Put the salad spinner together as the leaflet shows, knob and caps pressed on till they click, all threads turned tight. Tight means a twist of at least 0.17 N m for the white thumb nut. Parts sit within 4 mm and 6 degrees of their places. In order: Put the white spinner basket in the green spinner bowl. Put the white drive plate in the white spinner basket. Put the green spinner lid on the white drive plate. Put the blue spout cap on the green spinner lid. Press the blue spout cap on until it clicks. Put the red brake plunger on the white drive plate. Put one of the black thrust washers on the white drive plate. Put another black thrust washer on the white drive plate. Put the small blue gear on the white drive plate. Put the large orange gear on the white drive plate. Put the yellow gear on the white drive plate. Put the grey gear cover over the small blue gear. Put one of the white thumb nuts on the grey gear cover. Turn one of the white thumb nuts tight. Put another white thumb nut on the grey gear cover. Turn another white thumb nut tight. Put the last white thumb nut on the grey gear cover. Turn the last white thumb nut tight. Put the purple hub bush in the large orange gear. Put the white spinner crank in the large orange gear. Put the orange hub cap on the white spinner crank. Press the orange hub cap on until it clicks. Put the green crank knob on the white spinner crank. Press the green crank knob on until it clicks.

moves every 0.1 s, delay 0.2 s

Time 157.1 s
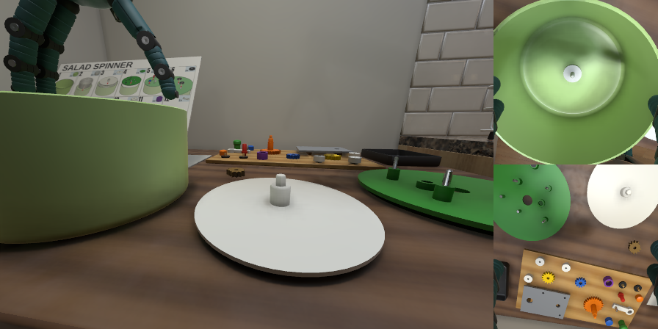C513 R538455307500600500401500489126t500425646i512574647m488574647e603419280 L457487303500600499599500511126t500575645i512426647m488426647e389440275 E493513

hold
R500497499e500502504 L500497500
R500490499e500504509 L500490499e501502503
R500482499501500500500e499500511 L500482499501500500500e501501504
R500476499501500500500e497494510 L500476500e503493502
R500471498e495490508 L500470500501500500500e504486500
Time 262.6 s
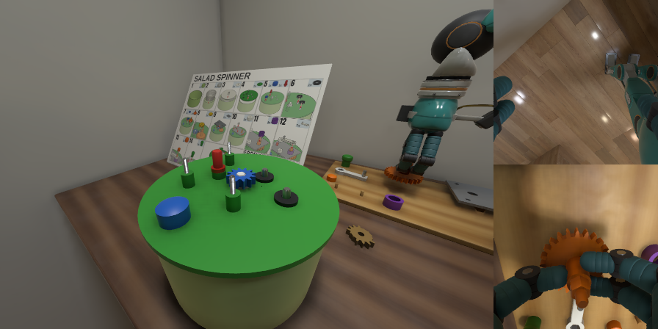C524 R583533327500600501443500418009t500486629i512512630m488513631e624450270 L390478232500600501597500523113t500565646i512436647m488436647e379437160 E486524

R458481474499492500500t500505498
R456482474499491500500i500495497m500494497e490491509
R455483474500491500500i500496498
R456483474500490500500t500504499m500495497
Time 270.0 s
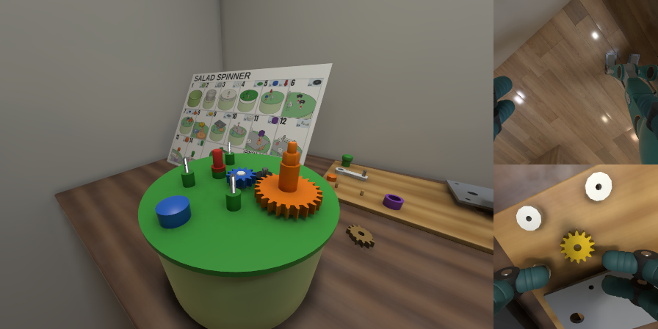C524 R612538293500600501449499586041t500470630i512528631m488529630e638445233 L390477232500600501597500523113t500565646i512436647m488436647e380437160 E486524

R499519500
R500517500
R501514500
R500508500
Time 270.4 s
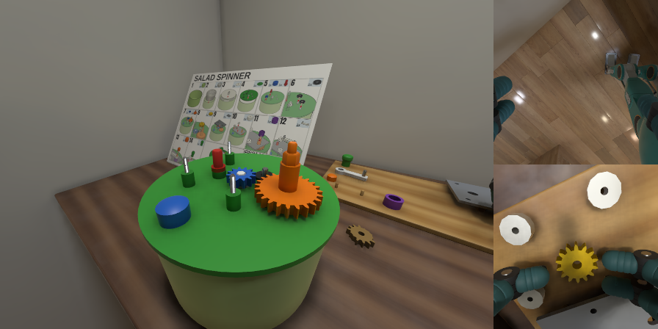C524 R611548293500600500448500586041t500470630i512528631m488529630e638445238 L390477232500600500597500523113t500565646i512436647m488436647e380437160 E486524

hold
hold
R500500500t500506500i500496500m500496500
R500500500499500500500t500507500i500489500m500489500
hold
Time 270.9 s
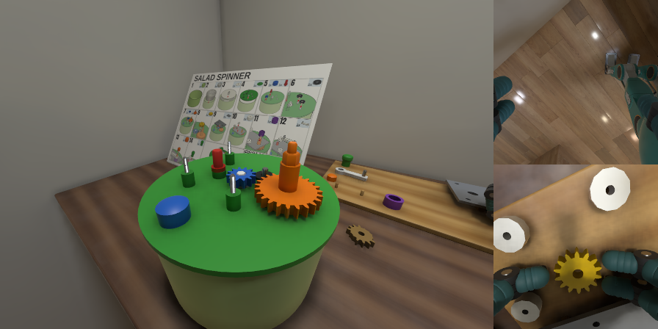C524 R611549293500600500448499586039t500471630i512528631m488528630e637446239 L390477232500600501597500523113t500565646i512436647m488436647e380437160 E486524

Ri500495500m500495500
Rt500500499i500500499m500501499
Rt500502497i500500498m500500498
Rt500504497i500497498m500498498
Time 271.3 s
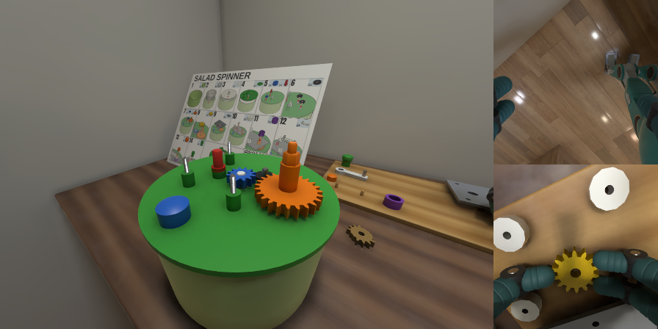C524 R611549293500600500448500586031t500474630i512522631m488522631e637446240 L390478232500600500597500523113t500565646i512436647m488436647e380437160 E486524

hold
Rt500505499i500495499m500495499
hold
hold
Rt500506498
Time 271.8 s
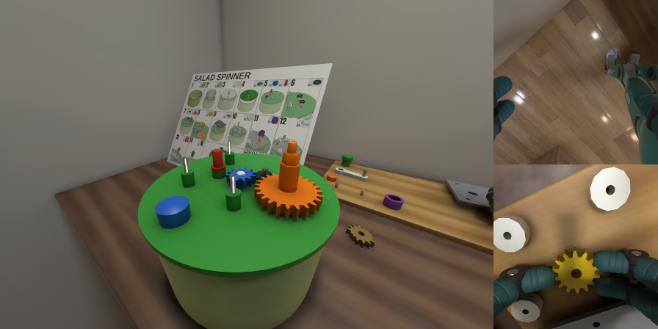C524 R611549293500600500448500586029t500475629i512521630m488522630e637446240 L390477232500600500597500523113t500565646i512436647m488436647e380437160 E486524

hold
R500499500
R499488500
R496474501500501499500
R483465503500504499500
R469464505500507500500
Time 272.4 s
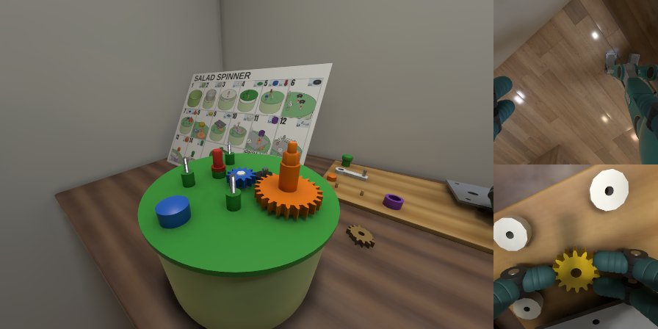C524 R610543293500600500449500586029t500475630i512521631m488521630e638445237 L390477232500600500597500523113t500565646i512436647m488436647e380437160 E486524

R459467507500510500500
R455470507500511500500
R453473507499512500500
R452475507499513500500
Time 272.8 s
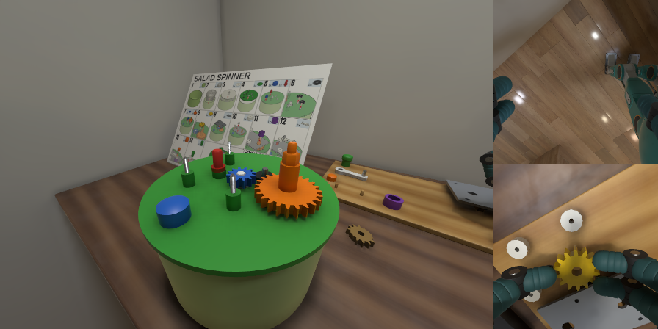C524 R594528296501600500461500592028t500476630i512521631m488521630e637444241 L390477232500600500597500523113t500565646i512436647m488436647e380437160 E486524

R451476507500514501500
R451476508500515501500e482494536
R452476508499515500500i500495498m500495498e477490539
R452475508499515500500e473488539
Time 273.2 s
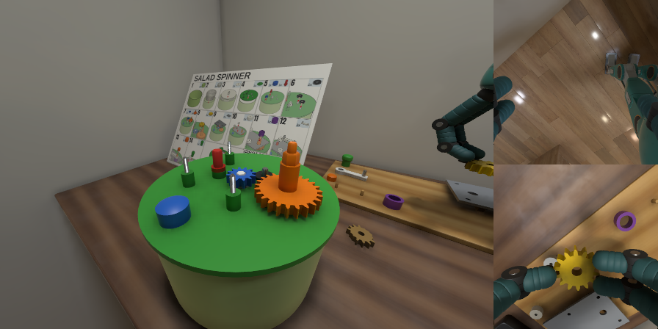C524 R575519299500600500479500598028t500476630i512521631m488521630e631443256 L390477232500600500597500523113t500565646i512436647m488436647e380437160 E486524

R451477506500516500500
R450478505500516500500
R449480503500515500500
R448483501500515500500
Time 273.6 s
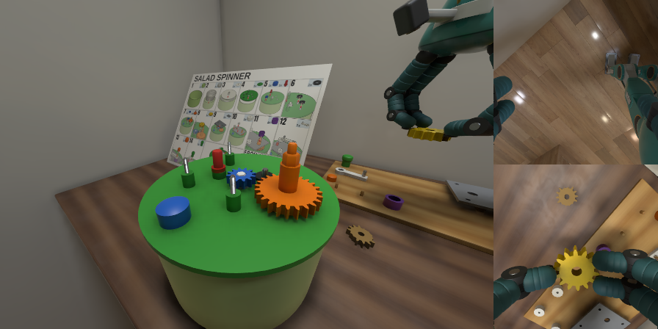C524 R553508302501600500502500600028t500476630i512521631m488521630e617438273 L390478232500600500597500523113t500565646i512436647m488436647e379437160 E486524

R447488497500515501500e458487527
R447493493500514501500e456488524
R448499489500513500500e454491522
R449507486500512500500e453495520
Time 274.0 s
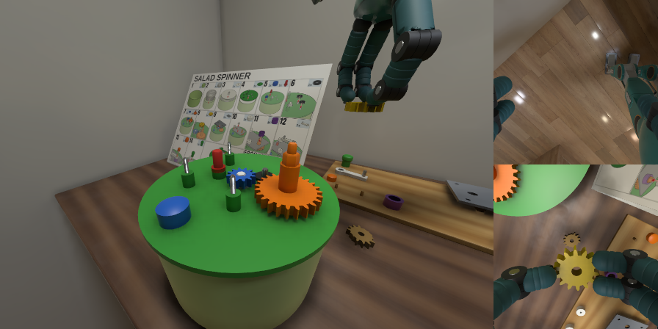C524 R530502302500600500525500597028t500476630i512521631m488521630e599433286 L390478232500600500597500523113t500565646i512436647m488436647e380437160 E486524

R456521487500511501500e457502518
R466533490500509501500e464509516
R481533494500506501500
R493526498500503501500
